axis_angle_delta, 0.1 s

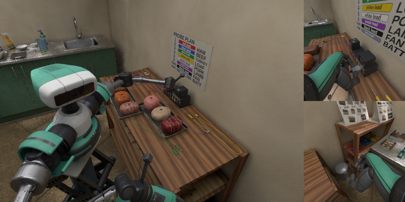R 538 -213 239, 18 56 -81, 94 -35 -3, 11, tips 18 28 106, 18 66 107, 6 44 74, -10 40 66, -21 39 60. L 485 573 197, 44 32 -84, 53 -85 -4, 5, tips 20 -33 107, 18 -60 109, 6 -45 62, -10 -44 56, -22 -41 51. Base. Camera 541 -567 905, -17 80 -57, 98 21 0

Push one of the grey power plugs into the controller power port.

right position: 0.0 0.0 0.0; gripper: 1.1; thumb: 0.0 0.0 0.0; index: 0.0 0.0 0.0; middle: 0.0 0.0 0.0; ring: 0.0 0.0 0.0; little: 0.0 0.0 0.0
left position: -1.1 1.4 -5.6; rotation: -0.52 0.39 0.76 9.2; gripper: 0.0; thumb: 0.1 -2.4 -1.6; index: 0.5 2.3 -1.7; middle: 0.0 0.0 0.0; ring: 0.0 0.0 0.0; little: 0.0 0.0 0.0
base: 0.0 0.0 0.0
